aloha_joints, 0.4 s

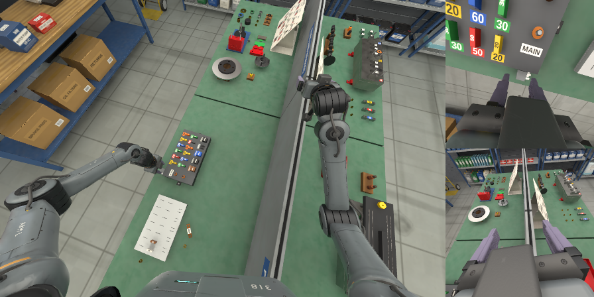R joints 25 21 -11 105 0 -70 21, 684 -314 511, 85 -19 -49, -16 -98 9, 94. L joints 43 50 -83 72 -49 -17 3, 424 381 74, 4 -1 -100, -98 18 -4, 44. Torso joints 716. Base. Camera 216 3 973, 36 2 -93, 6 -100 0
[0.757, 0.865, -1.454, 1.252, -0.859, -0.304, 0.052, 0.47, 0.439, 0.359, -0.188, 1.828, -0.001, -1.218, 0.359, 1.00, 0.716, 0.000, 0.000, 0.000]

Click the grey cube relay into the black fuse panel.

[0.753, 0.808, -1.494, 1.144, -0.845, -0.269, -0.068, 0.47, 0.440, 0.358, -0.188, 1.828, -0.002, -1.218, 0.359, 1.00, 0.716, 0.000, 0.000, 0.000]
